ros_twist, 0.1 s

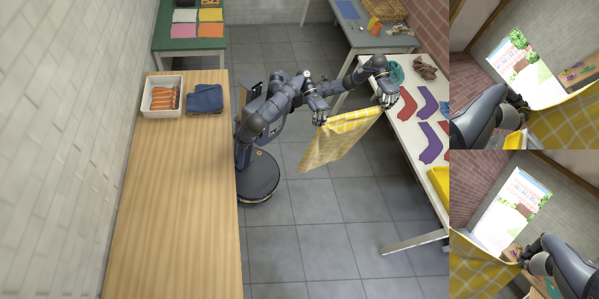R 369 -48 551, 46 -18 -87, 82 -30 50, 0, tips 13 45 124, 23 52 126, 3 53 127, -13 47 122, -28 49 109. L 511 243 549, 43 -26 -86, -74 44 -51, 0, tips 15 -44 123, 22 -54 126, 4 -55 125, -13 -48 122, -28 -51 109. Base. Camera 590 -834 1423, -40 35 -85, 67 74 -1

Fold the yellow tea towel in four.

right_twist: {linear: {x: 0.000, y: -0.006, z: 0.000}, angular: {x: 0.00, y: 0.00, z: 0.00}}
right_gripper: {position: 0.000}
right_thumb: {thumb_x: 0.000, thumb_y: 0.000, thumb_z: 0.000}
right_index: {index_x: 0.000, index_y: 0.000, index_z: 0.000}
right_middle: {middle_x: 0.000, middle_y: 0.000, middle_z: 0.000}
right_ring: {ring_x: 0.000, ring_y: 0.000, ring_z: 0.000}
right_little: {little_x: 0.000, little_y: 0.000, little_z: 0.000}
left_twist: {linear: {x: 0.003, y: -0.004, z: 0.000}, angular: {x: 0.00, y: 0.00, z: 0.00}}
left_gripper: {position: 0.000}
left_thumb: {thumb_x: 0.000, thumb_y: 0.000, thumb_z: 0.000}
left_index: {index_x: 0.000, index_y: 0.000, index_z: 0.000}
left_middle: {middle_x: 0.000, middle_y: 0.000, middle_z: 0.000}
left_ring: {ring_x: 0.000, ring_y: 0.000, ring_z: 0.000}
left_little: {little_x: 0.000, little_y: 0.000, little_z: 0.000}
cmd_vel: {linear: {x: -0.002, y: 0.000}, angular: {z: -0.45}}
